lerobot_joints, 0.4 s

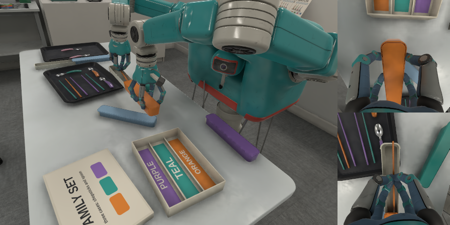R joints 87 73 -71 123 95 -98 -66, 400 -293 109, 0 -20 -98, -70 70 -14, 1, tips 0 -6 123, 8 0 122, 0 8 122, -8 0 123. L joints 115 25 -93 92 -69 73 130, 406 -25 98, -1 1 -100, 71 70 0, 57, tips 0 35 123, 35 0 122, 0 -35 122, -35 0 122. Torso joints 299. Base. Camera 663 496 455, -45 -68 -57, -85 52 6
{"right_j1.pos": 87.1, "right_j2.pos": 72.6, "right_j3.pos": -71.2, "right_j4.pos": 122.6, "right_j5.pos": 94.6, "right_j6.pos": -97.5, "right_j7.pos": -65.7, "right_grip.pos": 1, "right_thumb_x.pos": 0.0, "right_thumb_y.pos": -6.4, "right_thumb_z.pos": 122.5, "right_index_x.pos": 7.6, "right_index_y.pos": 0.0, "right_index_z.pos": 121.8, "right_middle_x.pos": 0.0, "right_middle_y.pos": 8.1, "right_middle_z.pos": 122.1, "right_ring_x.pos": -8.0, "right_ring_y.pos": 0.0, "right_ring_z.pos": 123.0, "left_j1.pos": 114.7, "left_j2.pos": 24.9, "left_j3.pos": -92.6, "left_j4.pos": 92.2, "left_j5.pos": -69.0, "left_j6.pos": 72.8, "left_j7.pos": 130.0, "left_grip.pos": 45, "left_thumb_x.pos": 0.0, "left_thumb_y.pos": 34.9, "left_thumb_z.pos": 122.6, "left_index_x.pos": 35.3, "left_index_y.pos": 0.0, "left_index_z.pos": 122.1, "left_middle_x.pos": 0.0, "left_middle_y.pos": -35.1, "left_middle_z.pos": 122.2, "left_ring_x.pos": -35.3, "left_ring_y.pos": 0.0, "left_ring_z.pos": 122.2, "t1.pos": 299.3, "forward.pos": 0.0, "left.pos": 0.0, "turn_left.pos": 0.0}

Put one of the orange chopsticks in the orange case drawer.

{"right_j1.pos": 87.8, "right_j2.pos": 70.5, "right_j3.pos": -71.4, "right_j4.pos": 122.3, "right_j5.pos": 94.5, "right_j6.pos": -98.4, "right_j7.pos": -63.8, "right_grip.pos": 0, "right_thumb_x.pos": 0.0, "right_thumb_y.pos": 7.7, "right_thumb_z.pos": 113.5, "right_index_x.pos": -11.2, "right_index_y.pos": 0.0, "right_index_z.pos": 108.9, "right_middle_x.pos": 0.0, "right_middle_y.pos": -11.8, "right_middle_z.pos": 109.1, "right_ring_x.pos": 13.1, "right_ring_y.pos": 0.0, "right_ring_z.pos": 108.0, "left_j1.pos": 114.6, "left_j2.pos": 25.3, "left_j3.pos": -92.4, "left_j4.pos": 92.5, "left_j5.pos": -69.0, "left_j6.pos": 72.4, "left_j7.pos": 129.9, "left_grip.pos": 33, "left_thumb_x.pos": 0.0, "left_thumb_y.pos": 9.3, "left_thumb_z.pos": 112.7, "left_index_x.pos": -2.7, "left_index_y.pos": -3.0, "left_index_z.pos": 103.2, "left_middle_x.pos": 2.0, "left_middle_y.pos": 1.9, "left_middle_z.pos": 103.7, "left_ring_x.pos": 1.7, "left_ring_y.pos": -3.0, "left_ring_z.pos": 104.2, "t1.pos": 299.3, "forward.pos": 0.0, "left.pos": 0.0, "turn_left.pos": 0.0}
